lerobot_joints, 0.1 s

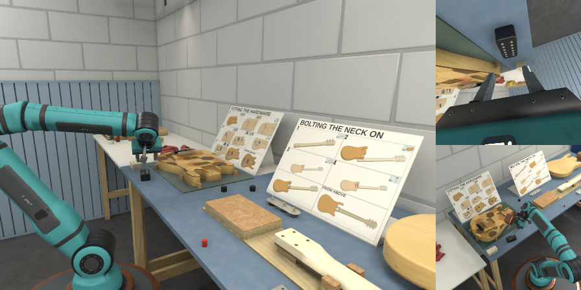R joints 26 -39 136 45 88 -99, 310 53 90, 27 66 -70, -93 37 -1, 58. Camera -194 -1032 405, 62 76 -22, 77 -63 0
{"j1.pos": 26.3, "j2.pos": -38.9, "j3.pos": 136.2, "j4.pos": 45.3, "j5.pos": 87.7, "j6.pos": -98.5, "grip.pos": 52}

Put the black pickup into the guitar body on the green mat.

{"j1.pos": 30.4, "j2.pos": -39.9, "j3.pos": 139.2, "j4.pos": 46.1, "j5.pos": 89.3, "j6.pos": -102.1, "grip.pos": 52}
